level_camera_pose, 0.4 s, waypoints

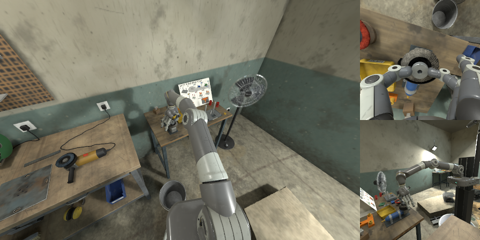R -69 756 789, 0 100 0, -74 0 -67, 34, tips 0 -30 158, 30 96 176, 0 27 160, -30 95 176. Base. Head -8 43. Camera 876, 0 68 74, 100 0 0
R483689447500600500426500433034t500500500i500500500m500500500r500500500 B500500500 E500500

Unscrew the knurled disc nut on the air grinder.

R483689447500600500454500411041t500495500i500502499m500505500 E501500
